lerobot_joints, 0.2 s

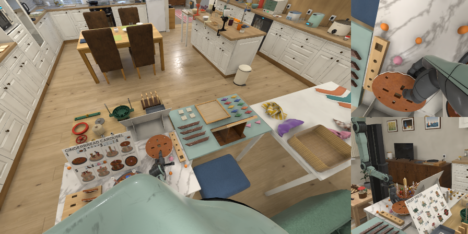R joints -80 -5 83 -16 -44 -154, 241 473 75, 45 84 -29, -13 -26 -96, 29, tips 19 32 148, 31 80 150, 8 80 150, -14 49 80. Torso joints 842. Base. Head 54 50. Camera 75 62 1038, 38 52 -77, 81 -59 0
{"j1.pos": -80.3, "j2.pos": -5.2, "j3.pos": 82.9, "j4.pos": -16.2, "j5.pos": -44.4, "j6.pos": -153.5, "grip.pos": 25, "thumb_x.pos": 19.2, "thumb_y.pos": 32.1, "thumb_z.pos": 148.3, "index_x.pos": 31.0, "index_y.pos": 80.1, "index_z.pos": 150.0, "middle_x.pos": 8.1, "middle_y.pos": 80.0, "middle_z.pos": 149.7, "ring_x.pos": -13.7, "ring_y.pos": 48.8, "ring_z.pos": 80.0, "t1.pos": 842.4, "forward.pos": 0.0, "left.pos": 0.0, "turn_left.pos": 0.0, "pan.pos": 53.7, "tilt.pos": 50.0}

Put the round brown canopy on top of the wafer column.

{"j1.pos": -80.9, "j2.pos": -7.0, "j3.pos": 83.0, "j4.pos": -19.9, "j5.pos": -38.5, "j6.pos": -150.1, "grip.pos": 25, "thumb_x.pos": 19.3, "thumb_y.pos": 32.1, "thumb_z.pos": 148.3, "index_x.pos": 30.5, "index_y.pos": 79.0, "index_z.pos": 149.4, "middle_x.pos": 8.1, "middle_y.pos": 79.5, "middle_z.pos": 149.6, "ring_x.pos": -13.7, "ring_y.pos": 48.8, "ring_z.pos": 80.2, "t1.pos": 842.4, "forward.pos": 0.1, "left.pos": 0.0, "turn_left.pos": 0.0, "pan.pos": 53.7, "tilt.pos": 50.0}
